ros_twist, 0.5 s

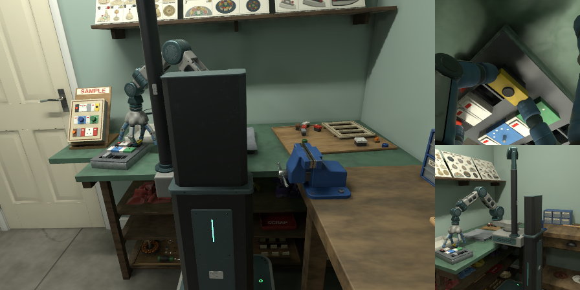R 354 428 70, 2 11 -99, -99 14 0, 38, tips 0 -28 156, 98 0 155, 0 29 157, -98 0 156. Base. Camera -894 -99 539, 92 10 -37, 8 -100 -6

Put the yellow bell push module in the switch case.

twist: {linear: {x: 0.000, y: 0.000, z: -0.019}, angular: {x: 0.00, y: 0.00, z: 0.00}}
gripper: {position: 0.023}
thumb: {thumb_x: 0.000, thumb_y: -0.024, thumb_z: 0.015}
index: {index_x: 0.000, index_y: 0.000, index_z: 0.000}
middle: {middle_x: 0.000, middle_y: 0.035, middle_z: 0.028}
ring: {ring_x: 0.000, ring_y: 0.000, ring_z: 0.000}
cmd_vel: {linear: {x: 0.000, y: 0.000}, angular: {z: 0.000}}
